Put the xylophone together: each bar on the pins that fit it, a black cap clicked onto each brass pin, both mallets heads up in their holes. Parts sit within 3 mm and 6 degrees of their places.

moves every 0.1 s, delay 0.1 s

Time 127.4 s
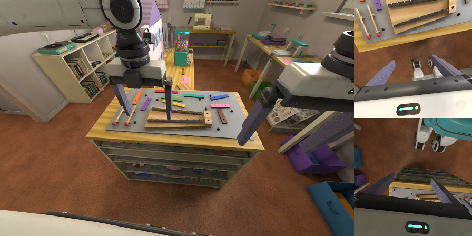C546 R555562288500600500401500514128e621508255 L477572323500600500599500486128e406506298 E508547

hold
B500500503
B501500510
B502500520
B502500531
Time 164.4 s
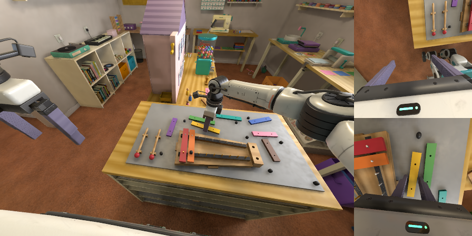C546 R541631356500600500543500590040e578544294 L415572300500600500599500486128e364533253 E508547

R500499500500500500460
hold
hold
R500500500
hold
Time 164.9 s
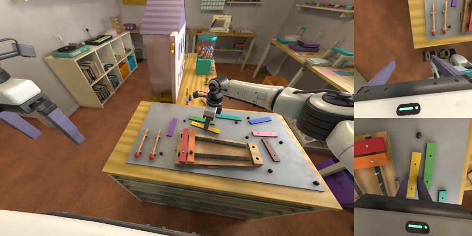C546 R542630356500600500543500590027e578544294 L415572300500600500599500486128e364533253 E508547

hold
R500492500
R500484499500501500500
R498481495500507500500
R496482492500513500500
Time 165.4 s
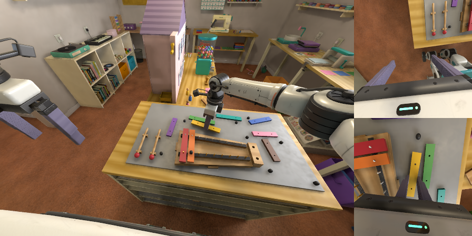C546 R542627356500600500543500590027e579542293 L415572300500600500599500486128e364533253 E508547

R496481491500516500500e508484499
R495481489499518500500e507484497
R494482488499518500500e507487497
R494483487500518500500e508488497
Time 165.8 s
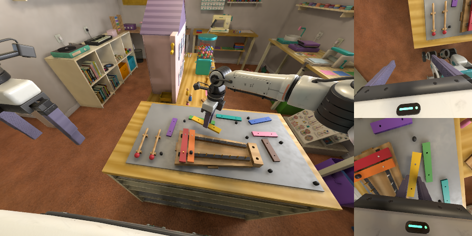C546 R540619352500600500563500578027e583535293 L415572300500600500599500486128e364533253 E508547

R493486486500518500500e508489496
R492490483499518500500e507491496
R491494482499518500500e505491497
R491497480500518500500
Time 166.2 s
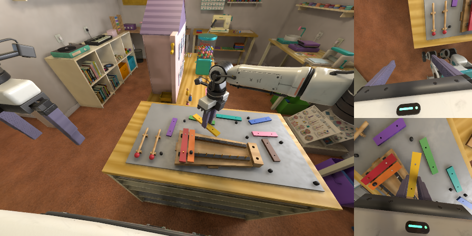C546 R536612345500600500582500557027e586530291 L415572300500600500599500486128e364533253 E508547

R491499479500518500500
R490500479500518500500
R490500479500518500500
R490500479499519501500
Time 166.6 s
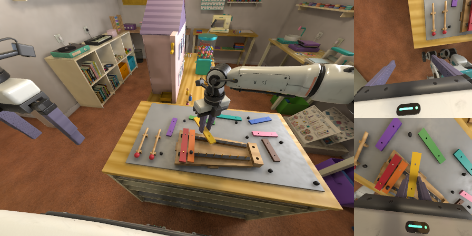C546 R532611336500600500595499532027e589527290 L415572300500600500599500486128e364533253 E508547

R490500479499519501500
R490501479500518500500
R491503481500517500500
R493505484499515500500
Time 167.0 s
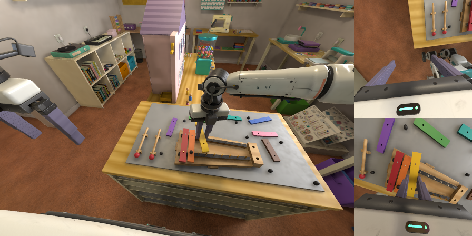C546 R528612327500600500600500504027e590525289 L415572300500600500599500486128e364533253 E508547

R495507490499511500500
R497508495500507500500
R499505498
R500502499500501500500
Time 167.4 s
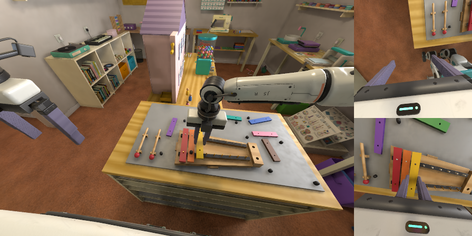C546 R525614322500600500599500486027e589526289 L415572300500600500599500486128e364533253 E508547

hold
hold
hold
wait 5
R500503500
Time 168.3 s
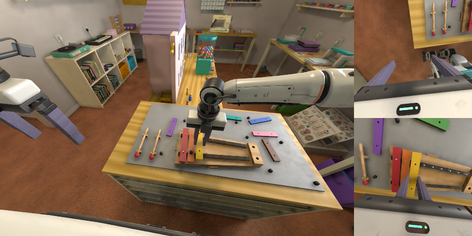C546 R525615322500600500599500485027e589526289 L415572300500600500599500486128e364533253 E508547

R500506500
R500508500
R500508500
R500508500
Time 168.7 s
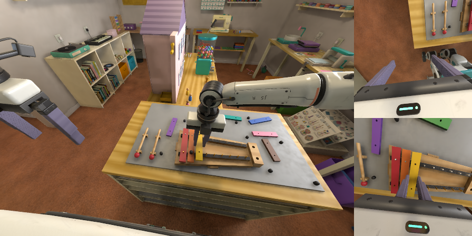C546 R525618322500600500599500485027e589527290 L415572300500600500599500486128e364533253 E508547

R500507500500500500518
R500505500
hold
hold
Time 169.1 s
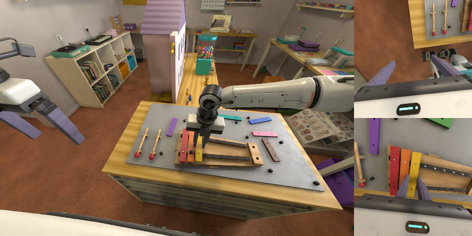C546 R525620322500600500599500485027e589529290 L415572300500600500599500486128e364533253 E508547

hold
hold
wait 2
R502492500500501500500
R505486501500503500491
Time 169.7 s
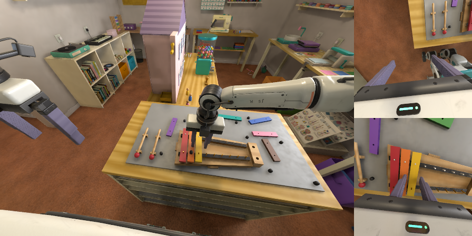C546 R525620322500600500599500485045e589529290 L415572300500600500599500486128e364533253 E508547

R517487504500509500500
R530491508500515500500
R538496510500517500500
R541499510500518500500
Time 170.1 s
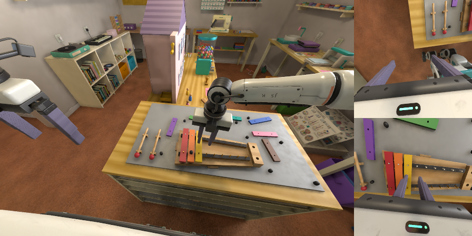C546 R533615324500600500596500472036e595526287 L415572300500600500599500486128e364533253 E508547

R543500511500519500500e523498485
R543500511500519499500e520498486
R543500511500519499500e518498486
R543500510500519500500
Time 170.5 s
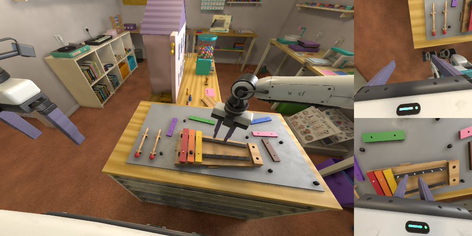C546 R551615328500600500584500446036e605526280 L415572300500600500599500486128e364533253 E508547

R543500511500518500500
R543500511500518499500
R543500511500519499500
R543500510500519500500
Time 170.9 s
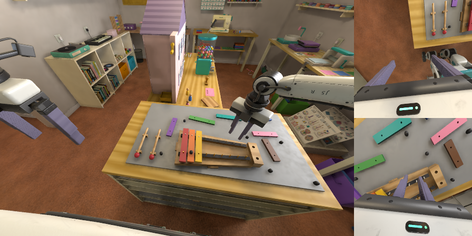C546 R571615333500600500565500424036e612527274 L415572300500600500599500486128e364533253 E508547

R543501510500518500500
R543500511500518499500
R542500511500519499500
R542500511500519500500
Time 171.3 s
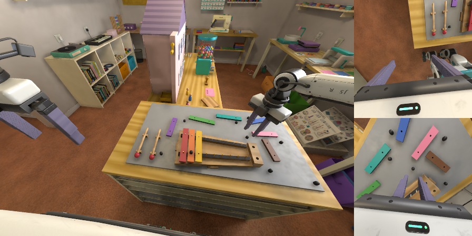C546 R590615338500600500541500409036e617528270 L415572300500600500599500486128e364533253 E508547

R542502510500519500500
R540506510500518499500
R534511509501517499500
R528516508501516499500
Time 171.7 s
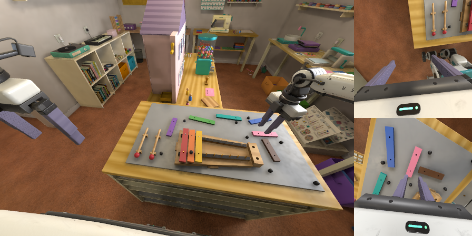C546 R609616342499600499512499401036e617531270 L415572300500600500599500486128e364533253 E508547

R519518505500511499500
R508517502500506499500
R502510501
hold
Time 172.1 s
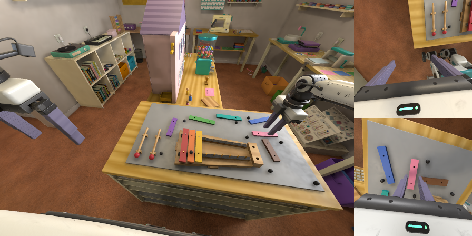C546 R617623344500600499494499400036e615536272 L415572300500600500599500486128e364533253 E508547

R500500500500500500500
hold
hold
R500506500
R501512501
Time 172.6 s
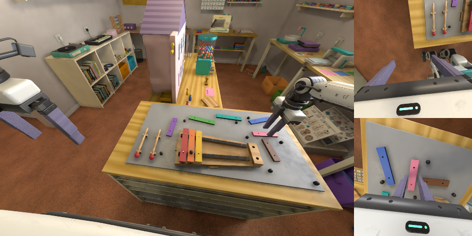C546 R618624344500600500494500400036e615536272 L415572300500600500599500486128e364533253 E508547

R501515501
R500513501e497503502
R499508500
hold
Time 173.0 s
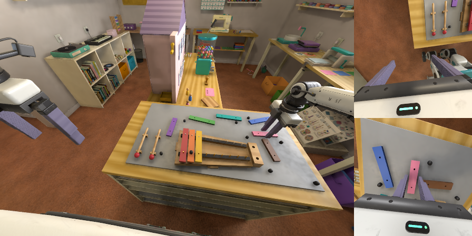C546 R618630344500600500494500400036e614539273 L415572300500600500599500486128e364533253 E508547

hold
R501500500500500500464
hold
hold
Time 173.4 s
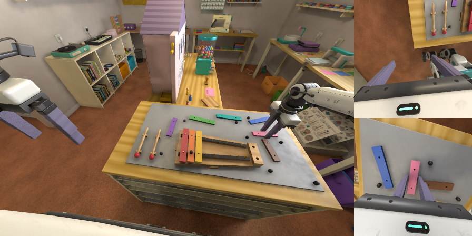C546 R618630345500600500494500400035e614539274 L415572300500600500599500486128e364533253 E508547

hold
hold
hold
R499492499
R498484499500498500500
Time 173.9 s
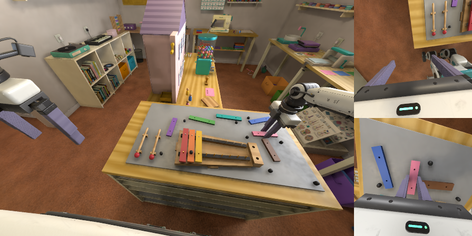C546 R618630344500600500494500400027e614539274 L415572300500600500599500486128e364533253 E508547

R495479497500492500500
R490477495500486500500
R487476493500483500500
R486477492500482500500
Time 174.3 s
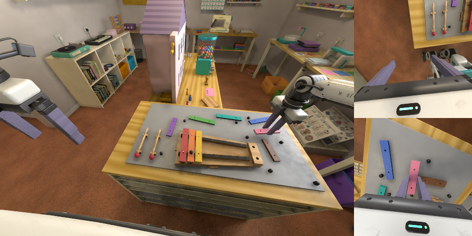C546 R615621343500600500509500400027e616534271 L415572300500600500599500486128e364533253 E508547

R484481491499482501500
R481485490499481501500
R478490488500481500500
R476494487500481500500
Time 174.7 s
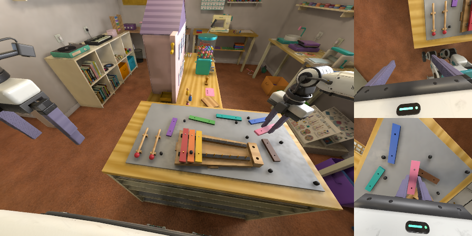C546 R607613339500600500537500407027e619529267 L415572300500600500599500486128e364533253 E508547

R475497487500481500500
R474500486499482501500
R474501486499482501500
R474500486500481500500e500494499
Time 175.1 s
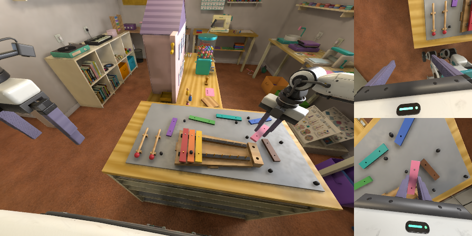C546 R596612333500600500562500422027e621528264 L415572300500600500599500486128e364533253 E508547

R474500486500481500500
R473500486500482500500
R473500486499482501500
R474500486499481501500
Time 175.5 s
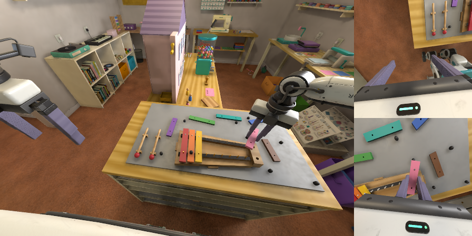C546 R584612326501600500582500443027e621526264 L415572300500600500599500486128e364533253 E508547

R474500485500481500500
R474500486500481500500
R476502488500482501500
R480505489499484501500
